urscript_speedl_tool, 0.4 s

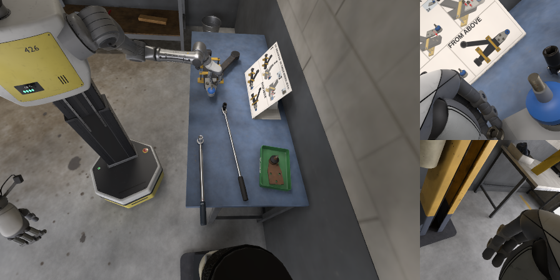R -578 831 88, 0 100 0, 60 0 -80, 43, tips 14 21 134, 25 81 135, 7 80 136, -11 81 131. L 92 929 967, -1 100 2, -99 -1 12, 9, tips 17 -38 134, 26 -65 136, 7 -61 135, -11 -45 61. Base. Camera 1025, 6 87 50, 100 -7 0

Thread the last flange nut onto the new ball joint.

speedl(in_tool([0.001, 0.001, 0.000, 0.00, 0.00, 0.00]), a=5) # right
rq_move(149) # right
set_thumb([0.000, 0.000, 0.000]) # right
set_index([0.000, 0.000, 0.000]) # right
set_middle([0.000, 0.000, 0.000]) # right
set_ring([0.000, 0.000, 0.000]) # right
speedl(in_tool([-0.002, -0.001, 0.003, 0.00, -0.02, 2.09]), a=5) # left
rq_move(255) # left
set_thumb([-0.003, 0.005, 0.003]) # left
set_index([0.001, 0.002, 0.000]) # left
set_middle([0.001, -0.005, 0.003]) # left
set_ring([0.000, -0.002, -0.002]) # left
set_base([0.000, 0.000, 0.000])
